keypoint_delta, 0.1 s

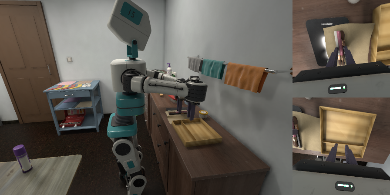R 297 465 852, 0 100 0, 13 0 -99, 31. L 283 542 1113, 1 100 -1, 13 -1 -99, 26. Base. Camera 588, -1 35 94, 100 2 0

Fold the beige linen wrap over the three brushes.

L500492501500500500500500500 B500500500
